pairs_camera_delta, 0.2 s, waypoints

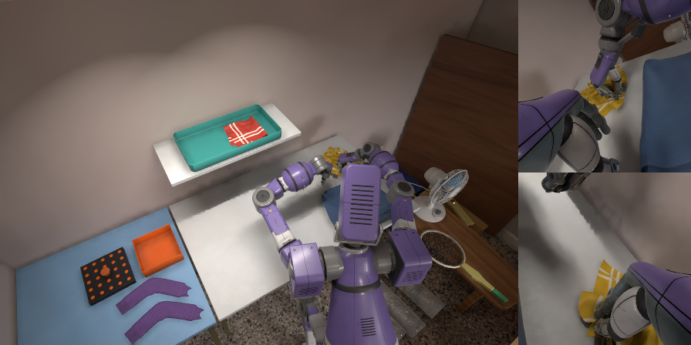R 459 -12 1765, -2 66 76, -91 -32 26, 0, tips 14 36 125, 21 51 126, 4 50 125, -13 49 122. L 331 33 1599, 3 67 74, -47 67 -58, 36, tips 15 -21 125, 21 -72 125, 4 -72 125, -12 -72 121. Base. Camera 1329, -3 -67 -74

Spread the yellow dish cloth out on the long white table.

R: position x=+2 y=+4 z=+3 rotation rx=-0.5 ry=+0.6 rz=+0.3 thumb thumb_x=+3 thumb_y=+25 thumb_z=-10 index index_x=-1 index_y=-14 index_z=-6 middle middle_x=+1 middle_y=-4 middle_z=-3 ring ring_x=+0 ring_y=-1 ring_z=+0 | L: position x=+0 y=+0 z=+0 rotation rx=+0.0 ry=-0.8 rz=-0.5 thumb thumb_x=+0 thumb_y=+0 thumb_z=+0 index index_x=+0 index_y=+0 index_z=+0 middle middle_x=+0 middle_y=-1 middle_z=+0 ring ring_x=+0 ring_y=+0 ring_z=+0 | base forward=+0 left=+0 turn_left=-0.1
